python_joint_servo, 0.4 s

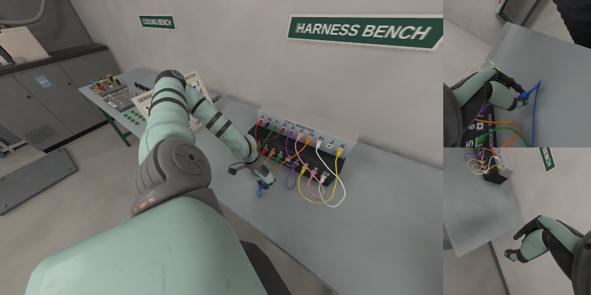R joints 35 76 11 116 127 -114 27, 420 -353 353, 17 -18 -97, 72 70 0, 15, tips 13 20 104, 13 59 105, 5 36 62. L joints 52 94 -87 132 61 -20 4, 323 270 42, 12 6 -99, -44 90 0, 1, tips 14 -28 105, 19 -47 106, 6 -38 53. Torso joints 297. Base. Head 62 44. Camera 67 73 577, 28 63 -72, 88 -47 -6
right.servo_j([0.619, 1.324, 0.196, 2.016, 2.211, -1.992, 0.468])
right.gripper.move(0.015)
right.move_thumb(0.013, 0.020, 0.104)
right.move_index(0.013, 0.059, 0.105)
right.move_middle(0.005, 0.036, 0.062)
left.servo_j([0.911, 1.639, -1.519, 2.307, 1.072, -0.353, 0.078])
left.gripper.move(0.001)
left.move_thumb(0.014, -0.028, 0.105)
left.move_index(0.019, -0.047, 0.106)
left.move_middle(0.006, -0.038, 0.053)
torso.move(0.297)
base.move(0.000, 0.000, 0.000)
head.move(1.081, 0.776)

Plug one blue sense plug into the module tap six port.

right.servo_j([0.616, 1.326, 0.201, 2.020, 2.214, -1.991, 0.470])
right.move_thumb(0.013, 0.019, 0.104)
left.servo_j([1.187, 1.470, -1.617, 2.001, 2.045, -0.504, -0.730])
left.gripper.move(0.000)
left.move_thumb(0.019, -0.044, 0.100)
left.move_index(0.016, -0.031, 0.099)
left.move_middle(0.005, -0.038, 0.053)
